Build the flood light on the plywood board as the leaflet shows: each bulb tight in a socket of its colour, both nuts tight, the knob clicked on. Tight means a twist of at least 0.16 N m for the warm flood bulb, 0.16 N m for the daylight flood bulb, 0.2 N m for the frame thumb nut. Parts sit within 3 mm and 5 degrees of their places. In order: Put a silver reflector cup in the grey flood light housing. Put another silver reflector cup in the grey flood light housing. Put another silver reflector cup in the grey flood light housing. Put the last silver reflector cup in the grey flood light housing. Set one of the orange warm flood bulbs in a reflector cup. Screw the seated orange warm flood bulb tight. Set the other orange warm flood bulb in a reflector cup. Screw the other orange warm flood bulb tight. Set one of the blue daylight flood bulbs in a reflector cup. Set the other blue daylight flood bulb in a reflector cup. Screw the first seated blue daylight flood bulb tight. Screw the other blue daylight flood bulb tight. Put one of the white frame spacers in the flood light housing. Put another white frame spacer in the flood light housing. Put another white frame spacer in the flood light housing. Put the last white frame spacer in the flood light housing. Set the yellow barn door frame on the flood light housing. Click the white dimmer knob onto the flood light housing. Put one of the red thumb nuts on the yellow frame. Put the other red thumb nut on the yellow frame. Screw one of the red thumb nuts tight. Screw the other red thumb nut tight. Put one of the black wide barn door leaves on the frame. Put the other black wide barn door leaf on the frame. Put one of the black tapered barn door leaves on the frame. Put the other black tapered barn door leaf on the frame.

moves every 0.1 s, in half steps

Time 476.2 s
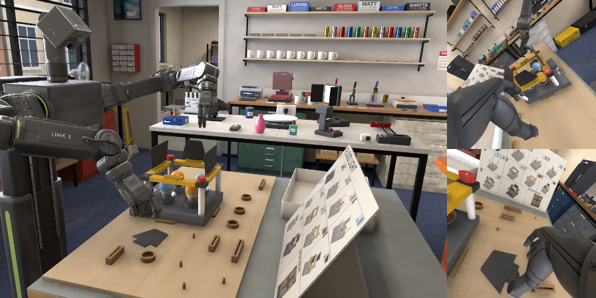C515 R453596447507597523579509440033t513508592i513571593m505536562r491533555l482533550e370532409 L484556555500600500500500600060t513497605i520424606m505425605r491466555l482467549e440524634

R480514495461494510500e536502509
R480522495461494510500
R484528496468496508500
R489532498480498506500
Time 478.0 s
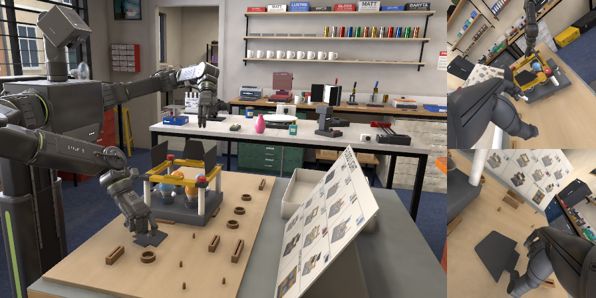C515 R450610445500600500581500442034t513508592i513571593m505536562r491533555l482533550e380536411 L484556555500600500500500600060t513497605i520424606m505425605r491466555l482467549e440524634

R499536501
R497526500e513506504 Le501502499
R497516500
R497510500
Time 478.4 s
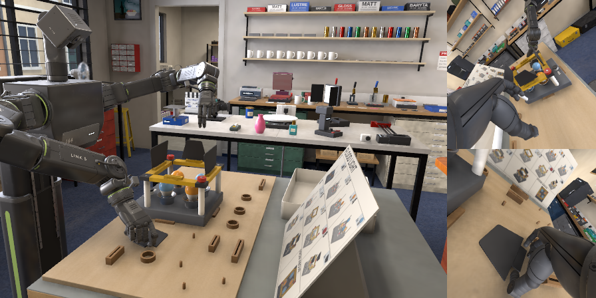C515 R450616446500600500581500442034t513508592i513571593m505536562r491533555l482533550e382538412 L484556555500600500500500600060t513497605i520424606m505425605r491466555l482467549e440524634

R499508501
hold
hold
Rt500499501
Ri500499501
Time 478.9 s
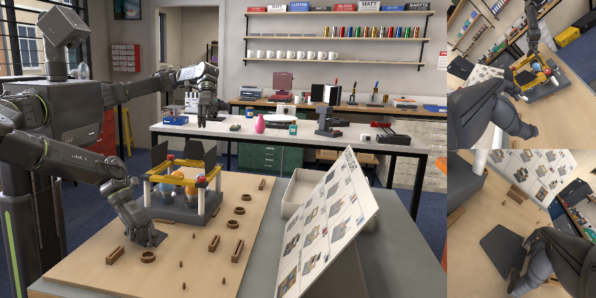C515 R450616446500600500581499442034t512508591i512571592m505536562r491533555l482533550e382538412 L484556555500600500500500600060t513497605i520424606m505425605r491466555l482467549e440524634

hold
hold
Rt501505499i501494499
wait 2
Rt501504500i501495500
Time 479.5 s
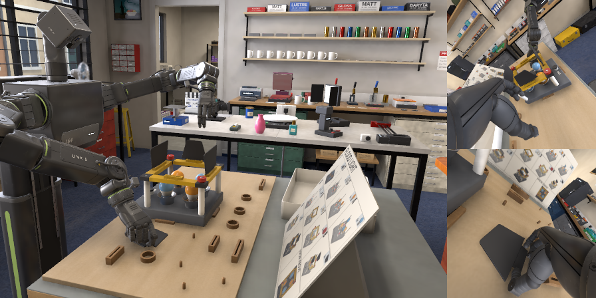C515 R450616446500600500581500442028t513512591i513567591m505536562r491533555l482533550e382538412 L484556555500600500500500600060t513497605i520424606m505425605r491466555l482467549e440524634

Rt501505500i500495500
Rt501505500
Ri500500501
Rt500502500i500498500
Rt501505499i501495499m500500498r500500498l501500498
Rm500500497
Rr500500497
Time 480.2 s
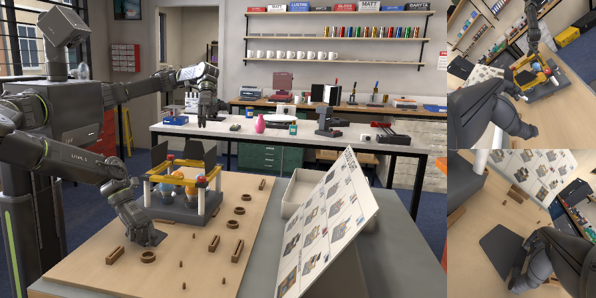C515 R450616446500600500581500442026t513513590i513565591m505537560r491533554l482533548e382538412 L484556555500600500500500600060t513497605i520424606m505425605r491466555l482467549e440524634

R499504499m500500497l500500498
hold
Rm500500497r500500498l500500498
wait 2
R499500499m500500498r500501498l500501498
R499496499
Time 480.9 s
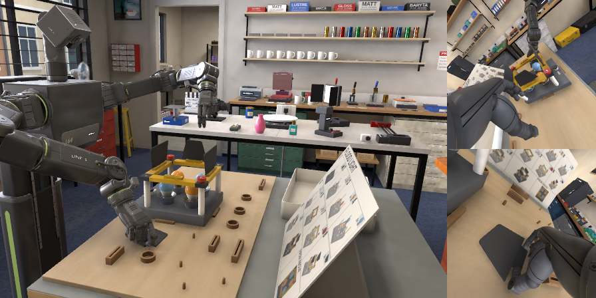C515 R450616446500600500581500442026t513513591i514565591m505537556r492533550l482533545e382538412 L484556555500600500500500600060t513497605i520424606m505425605r491466555l482467549e440524634

R500492500
R500488500
R499482501t499504499m500501499r500501499
R497480503
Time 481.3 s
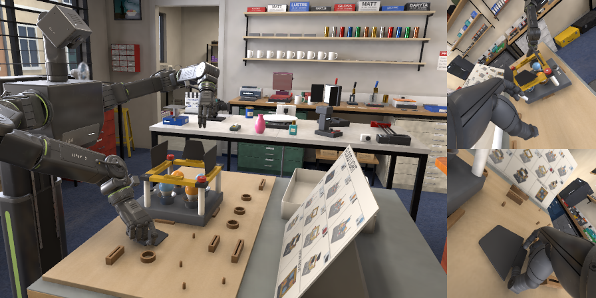C515 R450615446500600500581500442025t514513591i514565591m505537554r492534549l482534544e382537411 L484556555500600500500500600060t513497605i520424606m505425605r491466555l482467549e440524634

R499478504
R502478504
R503476506
R504474507
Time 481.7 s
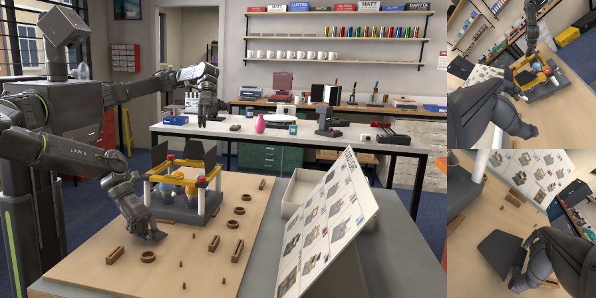C515 R450611446500600500581500442026t513513591i514565591m505538554r492535548l482534544e381536411 L484556555500600500500500600060t513497605i520424606m505425605r491466555l482467549e440524634

R505474510
R506474511
R508472515
R509470517
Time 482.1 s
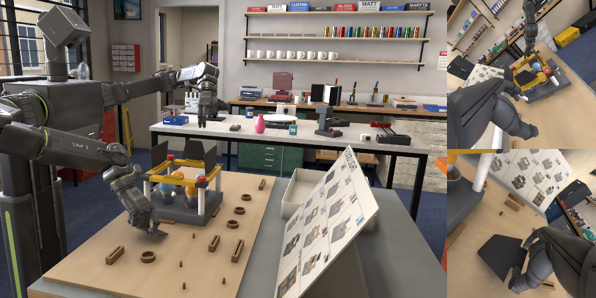C515 R452607448500600500581500442026t513513591i514565591m505538554r492535548l482534544e382534412 L484556555500600500500500600060t513497605i520424606m505425605r491466555l482467549e440524634

R512472519e517480508
R513474521
R515476522
R516476523
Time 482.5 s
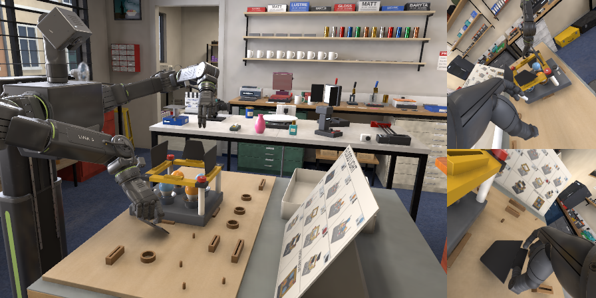C515 R454603451500600500581500442026t513514591i514565591m505538554r492535548l482534544e385531413 L484556555500600500500500600060t513497605i520424606m505425605r491466555l482467549e440525634

R511480518
R505484510
hold
hold
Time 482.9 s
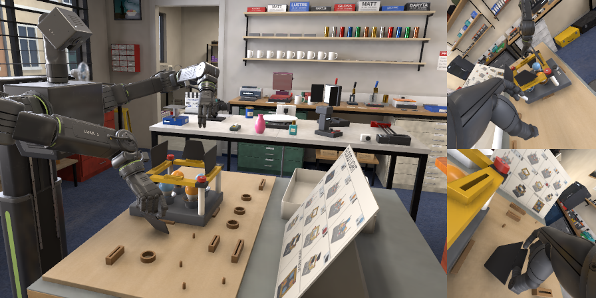C515 R456600453500600500581500442026t513514591i514565591m505538554r492535548l482534544e387530415 L484556555500600500500500600060t513497605i520424606m505425605r491466555l482467549e440525634

hold
hold
R499492501t501506499i501491498m500500501
R499484501t501511498i501487496
R497472500i502487496m500500499r500501499l500501499
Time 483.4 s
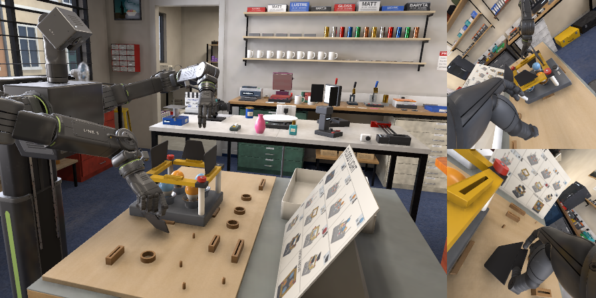C515 R456599454500600500581500442026t513513591i514565592m505538554r492535548l482534544e387530415 L484556555500600500500500600060t513497605i520424606m505425605r491466555l482467549e440525634

R497466500t501513497
R497462500
R497464500
R497466500i501487495
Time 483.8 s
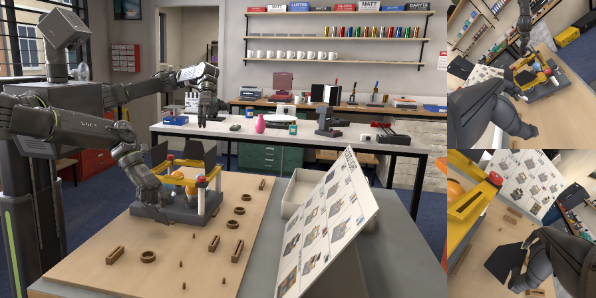C515 R456593453500600500581500442026t513513591i514565592m505538553r492536548l481535543e385528414 L484556555500600500500500600060t513497605i520424606m505425605r491466555l482467549e440525634

R499474501
R499482501
hold
hold
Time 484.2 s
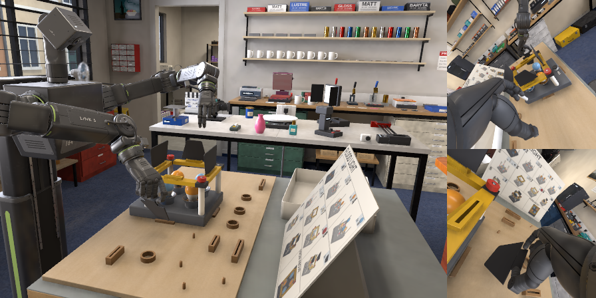C515 R456590454500600500581500442026t514513592i513564591m505538553r492536548l481535543e385527414 L484556555500600500500500600060t513497605i520424606m505425605r491466555l482467549e440525634

hold
hold
R497476500500492500500e491486497 L497498500500498500500t500495500i500504500m500506500
R497452500500482500500e477476495 Lt500490500i500510500m500511500
R497420500500470500500 Lt500489500i500511500m500512500
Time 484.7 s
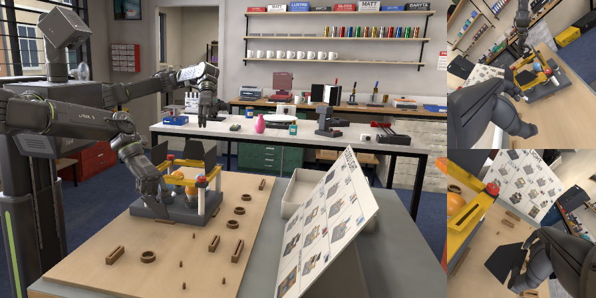C515 R456587454500600500583500445026t514513592i513564591m505538553r492536548l481535543e383525414 L484556555500600500499500600052t513493605i520428606m505430605r491466555l482467549e440525634

R497398500500460500500 Lt500490500i500511500m500512500
R499384499500454500500 Lt500490500i500512500m500511500
R499380499503454500500 Lt500490500i500506500m500505500
R503390497514460500500 Lt500497500i500506500m500504500
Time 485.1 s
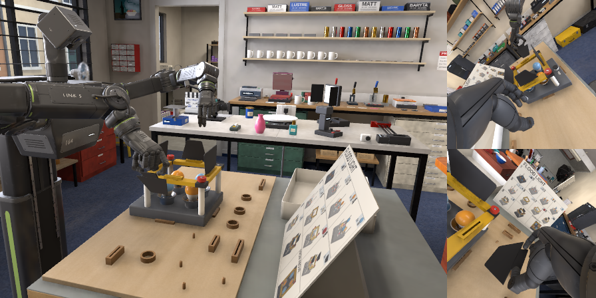C515 R456572453500600500593500463026t514513592i513564591m505538553r492536548l481535543e375521412 L484556555500600500499500600029t513482605i520440606m505442605r491466555l482467549e440525634

R507402496526466502500 Lt500496500
R510422493537476502500e474496495 Lt500497499i500505499m500503499
R511438491542484501500 Lt500498500i500501500m500501500
R512452490547490503500t499513496i502487496r500500499 Lt500499500
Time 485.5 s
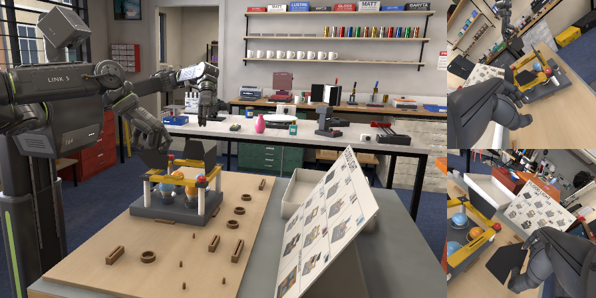C515 R457556453498599514598505481026t514513592i513564591m505538553r492536548l481535543e370520411 L484556555500600500499500600019t513477604i520445605m505445605r491466555l482467549e440525634

R512462490547494503500 Li500499500
R512468490548496504500
R512472490548500504500 L499496501500498500500
R512474490548500504500 L499474501500492500500t500499500
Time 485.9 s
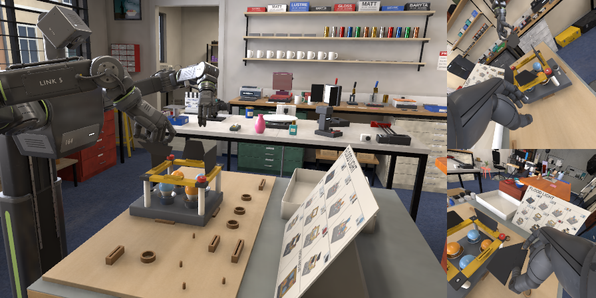C515 R459550452494592540599512487026t512513591i513565592m505538553r492536547l481535543e369522410 L484556555500600500499500600020t513477605i520445605m505445605r491466555l482467549e440524634

R512478490547500503500 L497448500500484500500
R511480491547502503500 L495414490497474500500
R511484491548502504500 L495392476493466502500e497452483
R512484490548504504500 L491390448487468505500
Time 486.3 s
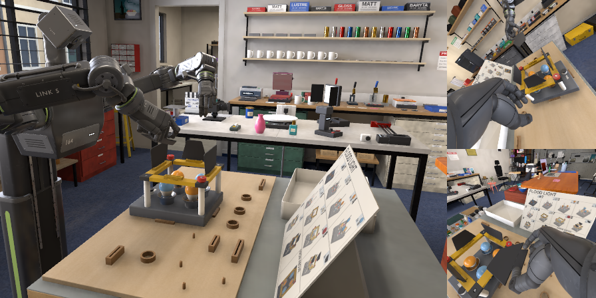C515 R462545451492575566598518491025t512514591i513565592m505538553r492536547l481535543e370525410 L484545553500600499486501599019t513476605i520445605m505445605r491466555l482467549e439520634

R512486490548504504500 L489402421479474508500
R514486491547504505500e511514500 L488426396473484508500
R512488492547502505500e511516500 L487448382468492508500
R512488492547504505500e511516500 L486462375466496510500
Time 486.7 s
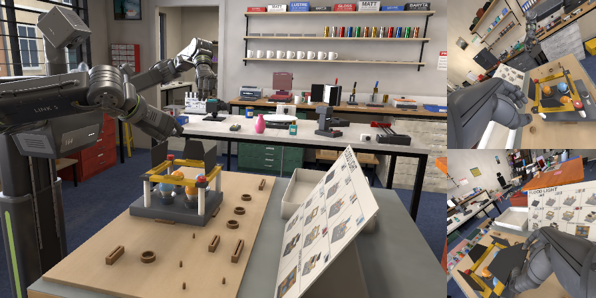C515 R464542450491554584597524495025t512514591i513565592m505538553r492536547l481535543e372528409 L483531537496599486474513596019t513476605i520445605m505445605r491466555l482467549e442514626

R511490494547504505500 L484468373464498510500
R513490495547504505500 L484470370464500510500
R513492495547504505500 L484470370464500510500e533502429
R513492495547504505500e516540501 L484472370464500510500e530502427
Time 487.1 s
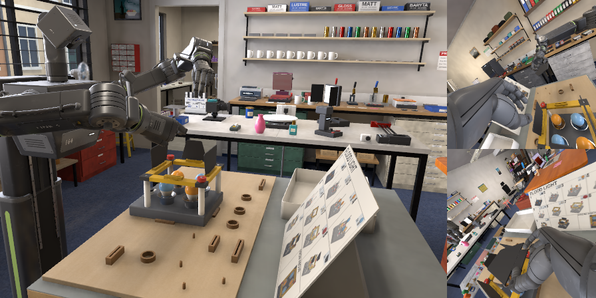C515 R467540450491529595596528501025t512514591i513565592m505538553r492536547l481535543e373532409 L481525515491594467473530592019t513476605i520445605m505445605r491466555l482467549e448513615

R513492495548504507500e514546500 L485470369462500508500e528506423
R511492497548504507500e513550501 L484472370462500508500e528510417
R510492498548504507500e514552502 L484472370464500510500e527514410
R511492500547504505500t502511497i501490497e513560504 L484472370464498510500e524516407
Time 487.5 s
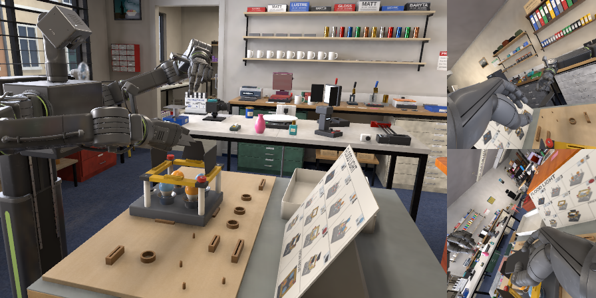C515 R469538449492506600595531506013t512522589i515555589m505538553r492536547l481535543e375540409 L479520495486586451471544585019t513476605i520445605m505445605r491466555l482467549e453513602

R511492500547504505500t503507498i501495499e513568507 L484472373465498508500e519520403
R508492500540504504500t501493503i499502504m500499510r500498509l501498507e512564508 L488478393469498507500e514520415
Rt501496503i500500504 L492486432479500505500e508516445
R501496501513502501500t500498503i500499504 Le505512472
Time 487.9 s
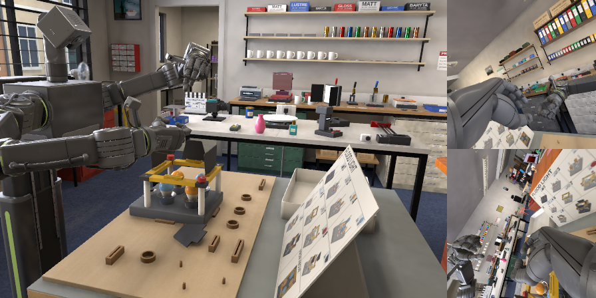C515 R471536448495479598594532512008t514524590i515552591m505536560r492534553l482533548e376549410 L477516473482575436468557576019t513476605i520445605m505445605r491466555l482467549e455515588

Rt500502501i500496501
Rt500504500i500495500
Rt500504500i500495500
Rt500504500i501495500
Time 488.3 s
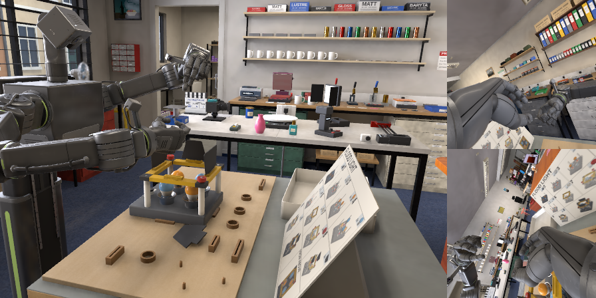C515 R471536448495477597594532512002t515527591i515547592m505536563r492534556l482533550e376550410 L477515472482573434468559574019t513476605i520445605m505445605r491466555l482467549e456516587

Rt500504500i501495500
Rt500504499 L497498503
R499498504499500499500t500499500i499507500 L497500509
R499498504493496496500t500492500i498514500 L498504526508496500500
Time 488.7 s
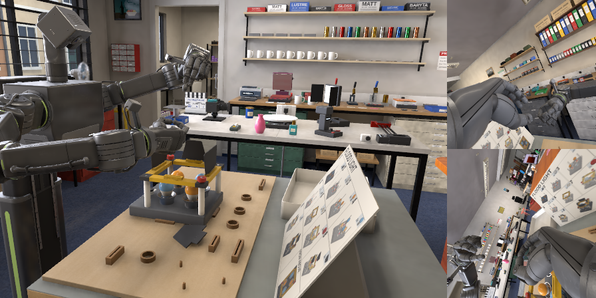C515 R471536448495477597594532512000t515531590i516543592m505537563r492534556l482533550e376550410 L477515472482573434468559574019t513476605i520445605m505445605r491466555l482467549e456516587

R501500501484494491500t499486500i498518499e526508508 L499514548517490499500
R504502501473488485500t499483501i498519499e536514514 L501522575528484499500
R507506501465486481500t498484502i498516501 L501530596535480497500
R506506503462484479500 L502532609541478497500
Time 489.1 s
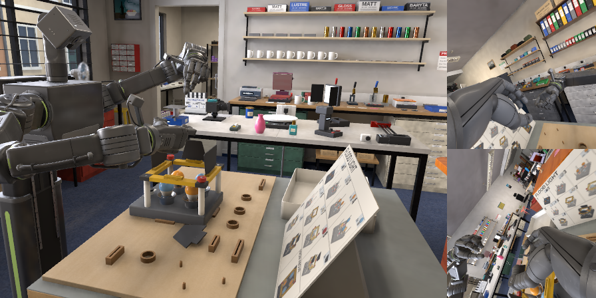C515 R472537448490487599595528513022t514516591i514563591m505537563r492534556l482533550e381551412 L477518480486580441464551578019t513476605i520445605m505445605r491466555l482467549e452509596

R506508503461484477500 L504534613544476497500e459444568
R506506503461484477500 L504536613544476497500e457448561
R507508501461484477500 L504536610544476497500e457454555
R506508503461484477500 L504538610544476497500e459462550
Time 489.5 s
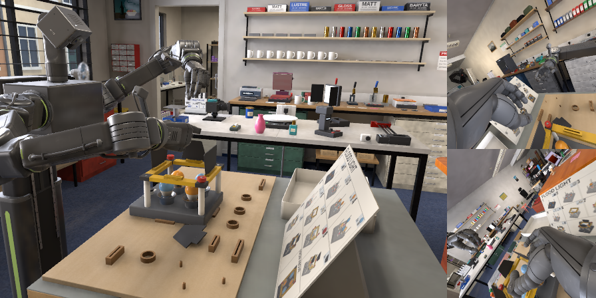C515 R473539448480514597597517518033t513508593i513571593m505537563r492534556l482533550e387549414 L478526501495593462452531582019t513476605i520445605m505445605r491466555l482467549e445500607

R506508503460484479500 L504538610545476498500e462470544
R507508504460484479500e533470514 L504538613545476498500e463474540
R506508503460482479500e527460512 L504536607544478497500e467478532
R504510504460482476500e522452509 L502530592538482497500e474482525
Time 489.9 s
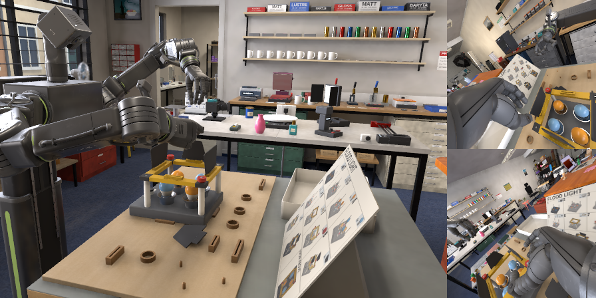C515 R474542448474538589597509524033t512508593i513571593m505537563r492534556l482533550e392544416 L479533520499599485441511580019t513476605i520445605m505445605r491466555l482467549e438496615

R503510503460482476500e514452508 L501524572530486498500e481488515
R504512504460484476500e513456507 L499514545520490499500
R504512504460484479500 L501508525
R504514504460484479500 L500502511506498500500
